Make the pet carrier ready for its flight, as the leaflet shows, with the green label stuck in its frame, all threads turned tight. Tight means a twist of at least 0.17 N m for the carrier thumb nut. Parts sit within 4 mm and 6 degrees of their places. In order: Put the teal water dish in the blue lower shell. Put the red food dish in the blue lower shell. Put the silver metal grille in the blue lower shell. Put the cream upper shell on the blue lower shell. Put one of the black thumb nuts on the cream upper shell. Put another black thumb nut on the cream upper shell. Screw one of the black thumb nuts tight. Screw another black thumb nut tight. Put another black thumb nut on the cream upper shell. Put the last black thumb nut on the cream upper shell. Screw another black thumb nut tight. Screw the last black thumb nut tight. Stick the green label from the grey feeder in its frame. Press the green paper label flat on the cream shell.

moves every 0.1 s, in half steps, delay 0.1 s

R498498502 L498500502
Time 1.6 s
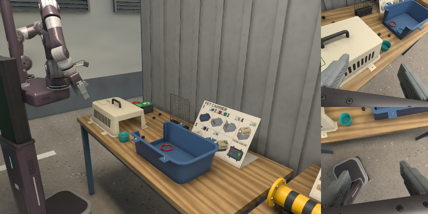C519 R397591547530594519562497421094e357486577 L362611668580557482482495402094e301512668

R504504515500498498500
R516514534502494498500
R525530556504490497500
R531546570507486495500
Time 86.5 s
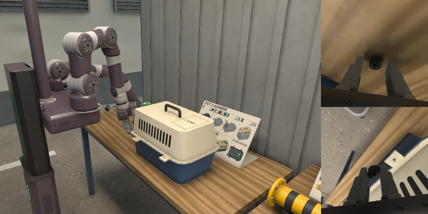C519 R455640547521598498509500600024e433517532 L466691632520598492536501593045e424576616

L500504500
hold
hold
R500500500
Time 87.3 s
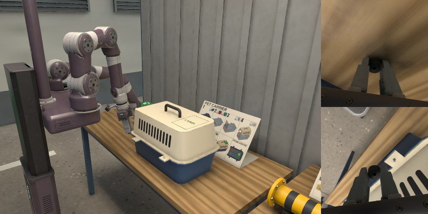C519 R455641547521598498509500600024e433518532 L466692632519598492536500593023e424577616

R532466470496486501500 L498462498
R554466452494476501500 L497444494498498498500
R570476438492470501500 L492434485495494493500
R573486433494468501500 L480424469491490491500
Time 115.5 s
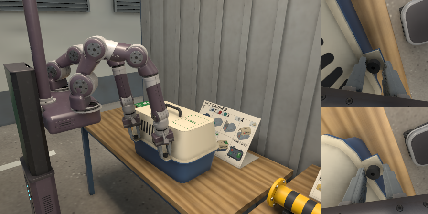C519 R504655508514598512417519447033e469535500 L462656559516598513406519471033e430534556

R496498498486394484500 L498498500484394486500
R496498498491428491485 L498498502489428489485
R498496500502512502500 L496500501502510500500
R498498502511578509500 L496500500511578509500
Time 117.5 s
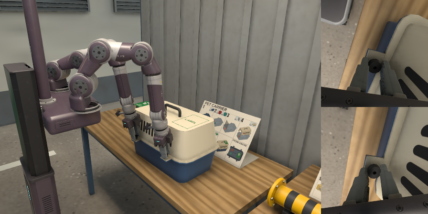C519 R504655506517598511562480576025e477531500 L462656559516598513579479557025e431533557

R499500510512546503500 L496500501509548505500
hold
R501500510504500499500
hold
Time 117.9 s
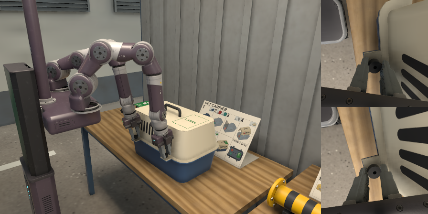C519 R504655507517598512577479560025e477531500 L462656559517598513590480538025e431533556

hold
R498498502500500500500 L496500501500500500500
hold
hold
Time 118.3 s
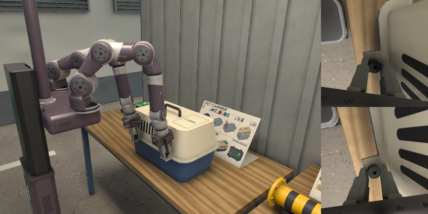C519 R504655506517598511578480560025e478531500 L462656559517598513590480538025e431533556

hold
R496498500500500500500 L496498500500500500500
hold
hold
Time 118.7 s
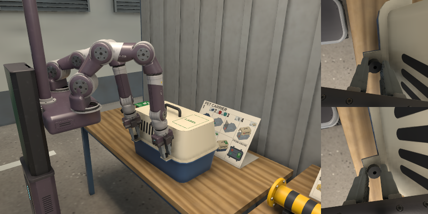C519 R504655506517598511578480559025e478531500 L462656559516598513591480538025e431533556

hold
R497498506497450492510 L496500501493454493510
R499500510490406485508 L496500500485410488508
R497500506486394484500 L498498500484394486500
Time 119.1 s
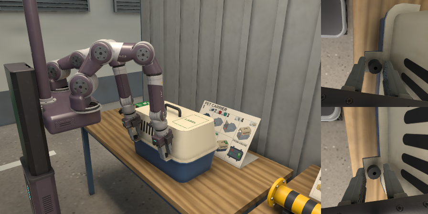C519 R504655507517598514551479583033e477532500 L462656559516598513572479566033e431534556

R496498501484396484500 L498498502484396486500
R496498500484396484500 L498498502484396486500
R496498500484394486500 L496500501484392486500
R494498499484394486500 L498498500484394486500
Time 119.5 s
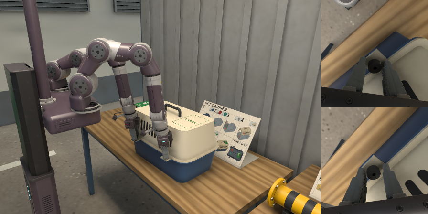C519 R504655507516598515474490596033e475532499 L462656559516598514501486599033e431534556

R494498499484394484500 L498498500482394486500
R496498500484396484500e486506500 L496498501482396486500e500502502
R494498499484396486500 L496498501484396486500
R494498499484396486500 L496500501484394486500
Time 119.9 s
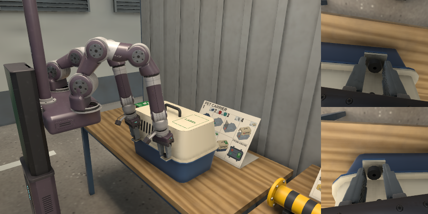C519 R504655507515598514412507548033e473533499 L462656559516598513428502570033e430534556

R496498500486398486500 L498498500484396486500
R496498500486396484500 L498498500484394486500
R496498500484396484500e480508501 L496498500484396486500e500502500
R494498499484396486500 L496498501484394484500
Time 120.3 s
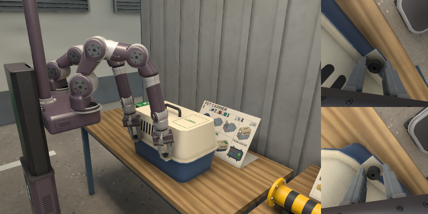C519 R504655507515598513406518470033e470534499 L462656559516598513401516497033e430534556

R496498500486398486500 L496498501484396484500
R496500500486396486500 L498500500482396486500
R496498500488408486485 L498500500483408488485
R498498500499484496500 L498498500498482498500
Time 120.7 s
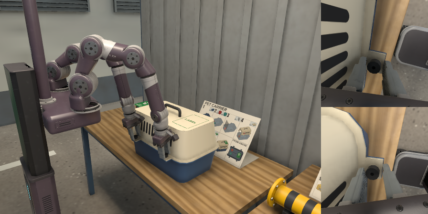C519 R504655507514598512455517413033e467535500 L462656559516598512433520429026e428535557

R498498502509564507500 L496498500511562507500
R496498500514602514500e516496498 L498498502517602512500e502498498
R498498502516610516500 L498498502516608514500
R498498502516610516500 L498498502516608514490
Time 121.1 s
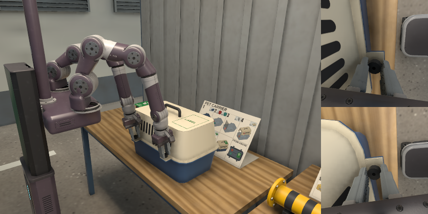C519 R504655507515598513412519456025e470534499 L462656559516598513403518482025e429534557

R498498502516608516490 L498498502517606512500
R498498502516608516500 L498498502519606512500
R498498502514604514500 L498498502519604512500
R498498502514604514500 L498500500516604514500
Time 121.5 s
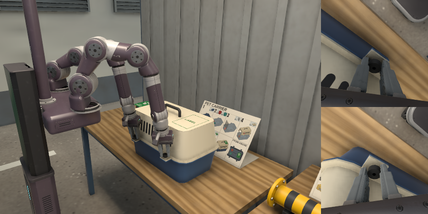C519 R504655507515598514407509535024e473533499 L462656559516598513419506559024e430534556

R498500502516604516500 L498500500516606514500
R500500502516604516500e506500497 L498498500516606514500e502502498
R500500502518604514500 L498498500519604512500
R500498504518604514500 L498498500519604512500
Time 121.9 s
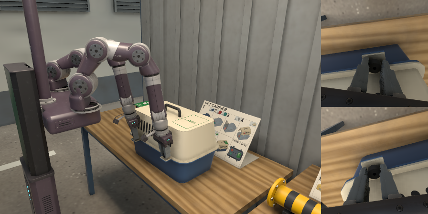C519 R504655507517598513461494592024e473533499 L462656559516598512486490599024e431534556

R500498504518602514500 L498500500519604512500
R500498504520606515500 L498500500518608514500
R501500504521604513500 L498500500519606512500
R501500504521604513500 L498500500519606512500
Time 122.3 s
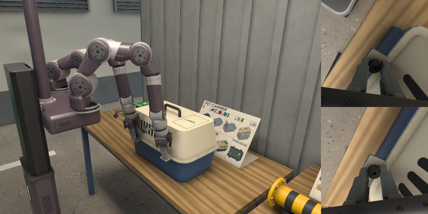C519 R503655507517598512539482590025e476532500 L462656559516598512561480576025e431533557

R501500504517588510510 L498500500517590510510
R501500506506516501508 L498500500504516502508
R498498504493438491500 L498500502491438493500
R498496502488400484500 L496498501486402486500
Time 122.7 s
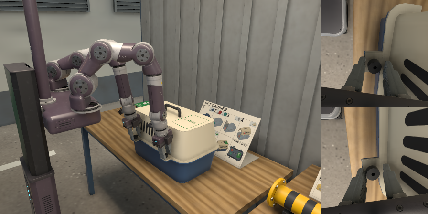C519 R504656507517598513552480583033e477532500 L462656559516598513573480566035e431534556

R496496501486392484500 L496496500484394484500
R494498501484394484500 L496498500484394486500
R496498501484396484500 L496500501484394486500
R496498501484394486500 L496498501482394486500
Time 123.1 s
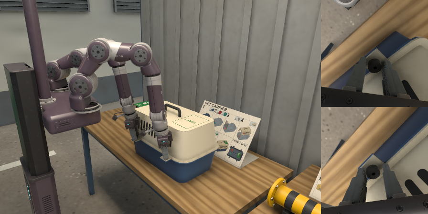C519 R504655507516598515474490596033e475533499 L462656559516598514501486599033e431534556

R496498500484396486500e488504499 L498498500482394486500e500500502
R494498499484396484500 L498500502484394486500
R494498499484394484500 L496500501484394486500
R494498499484396486500 L496498500482396486500
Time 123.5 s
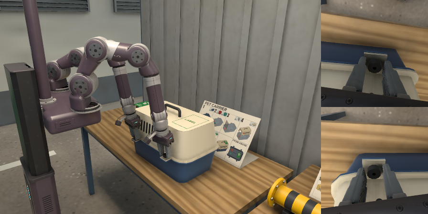C519 R504655507515598514413507548033e472533499 L462656559516598513429502570033e430534556

R496500500484396486500 L496498500482394486500
R496500500486398484500 L496498501484396486500
R494498499486396484500 L498498500484396486500
R494496497484396486500 L498498500484396486500
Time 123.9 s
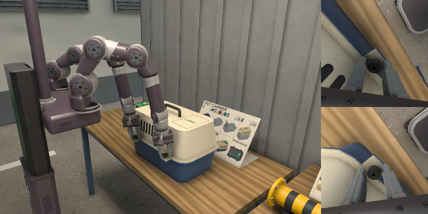C519 R504656507515598513406518470033e470534499 L462656559516598513401516497033e429534557

R496498500484396486500 L496498500484396486500
R498500500486396484500e478512501 L496498501484394486500e498502500
R498498500488410486485 L498498500485408488485
R496498500498484498500 L496500500496482498500
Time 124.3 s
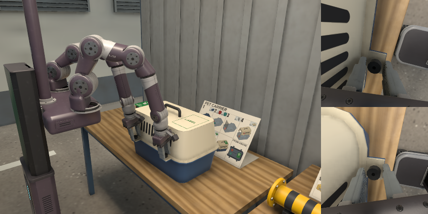C519 R504655507515598512455518413026e466536500 L462656559516598513433520429026e428535557

R496498501509564509500 L498498500509562507500
R496498501514600514500 L498498500517600512500
R498498502516608514500 L498498500517608512500
R498498502516608514500 L498498500517608512490
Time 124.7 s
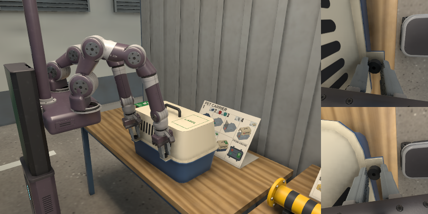C519 R504655507515598513412519456025e470534499 L462656559516598513403518481025e430534556

R498498502516608516490e512498498 L498498502516606514500e504500497
R498498502516606516500 L498498502516606514500
R498498504516604514500 L498500500516606514500
R500498504516604514500 L498500500517606512500
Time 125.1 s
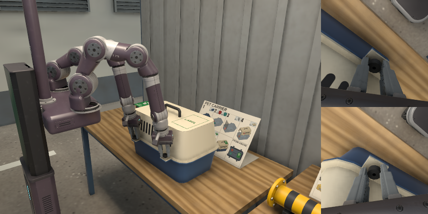C519 R504655507515598514407510535024e472534499 L462656559516598513419505558024e430534556

R500498504516606516500 L498500500517606512500
R500500504516604516500 L498500502518604514500
R500500504518606514500 L498498502518608514500
R501500504520604515500 L498498500518606514500
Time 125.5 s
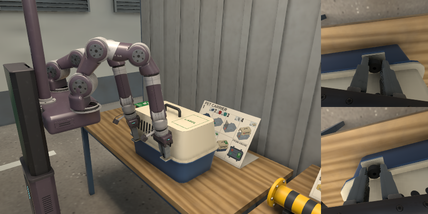C519 R504655507517598513461495592024e474533499 L462656559516598512486490598025e431534557

R501500504520604515500 L498500500519606512500
R501500504520604515500 L498500500519606512500
R501500504521604513500 L498500502519604512500
R503500504521606513500e508502499 L498500502521606513500e500502498
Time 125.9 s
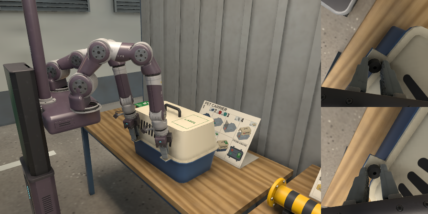C519 R503655506517598513539482590025e477532499 L462656559516598512561480577025e431533557

R503500504519596512500 L498500502519598512500
R503500506511560505500 L498500502511562507500
hold
hold
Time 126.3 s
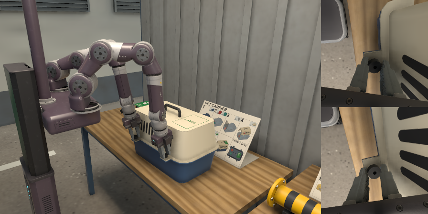C519 R503655506517598512577479561025e478532500 L462656559517598513590480538025e431534556

hold
R500498502500500500500
hold
hold
hold
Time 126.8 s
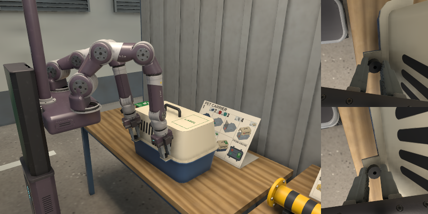C519 R503655506517598512577480560025e478531500 L462656559516598513590480538025e431534556

R498498502500500500500
hold
hold
hold
R501498504497452490510 L498500502495456495510
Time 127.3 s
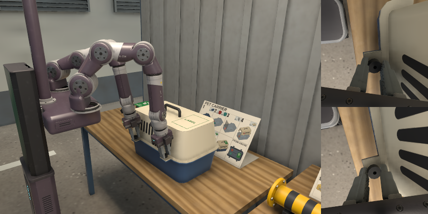C519 R503655506516598512578480560025e478531500 L462656559516598513590480538025e431533556

R503500506490406485508 L498500502487412488508
R501500506486392484500 L500500500484396486500
R496498501484396484500 L498498500484394486500
R496496500484396484500 L496498500484394486500
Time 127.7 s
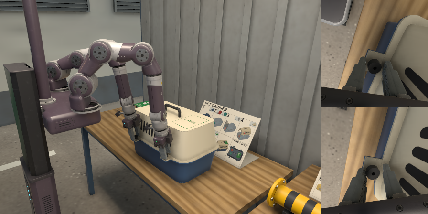C519 R504655507517598514523482596033e476532499 L462656559516598513549481585033e431534556

R494498499484396486500 L496498500484396486500
R494498499484394486500 L496498501484394486500
R496498500484394484500 L498498502484394486500
R494498499484396484500e484506500 L496500501482394484500e500502500
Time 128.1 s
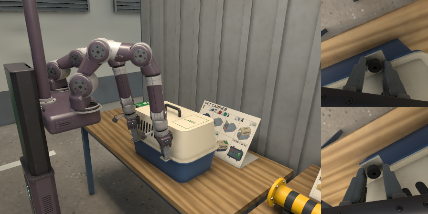C519 R504655507516598515447496584033e475533499 L462656559516598513471491595033e431534556

R494498499484394484500 L496498500482394484500
R494498499484394486500 L496498500482394486500
R496498500484396486500 L498498500484394486500
R496500500486398486500 L498500502484394486500
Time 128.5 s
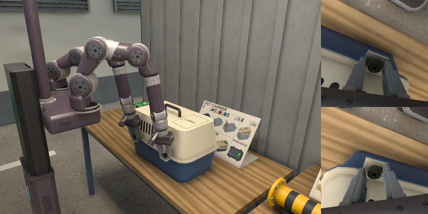C519 R503655507515598514403512520033e472533499 L462656559516598513412509546033e430534556

R496498500486396484500e482508502 L496500501484394486500e498500502
R494498499486396484500 L496498500482396486500
R496498500484396484500 L496498500482396486500
R496498500484394486500 L498498502484394486500
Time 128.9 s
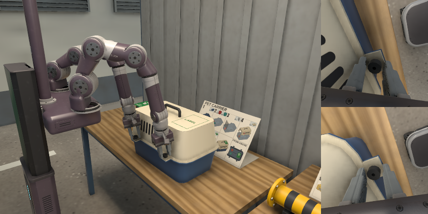C519 R503655507515598513420519443033e468535499 L462656559516598513407519467033e429534557

R496498500487410488485 L496498501485408488485
R498498500498486498500e490506499 L496498500496484498500
R496500500509564509500 L498498500511564507500e498500500
R498500500514600514500 L498498500517598512500
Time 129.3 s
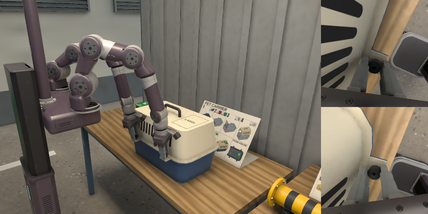C519 R504655507515598512445518418025e467535499 L462656559516598512425520437025e428535557

R498498502516610514500 L498498500518606514500
R498498502516610514490 L498498500518606514490
R498498502516608516500 L498498500517608512500
R500498502516606516500 L498498500515606512500
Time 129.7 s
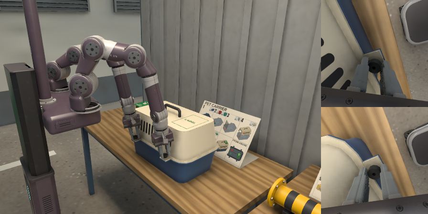C519 R503655507515598514402517486025e471534499 L462656559516598514402514512025e430534556

R500498502514606516500 L498498500516604514500
R500500502514606514500 L498500500516606514500
R500500502516604514500 L498500500516606514500
R500500502518604514500 L498500500516606514500
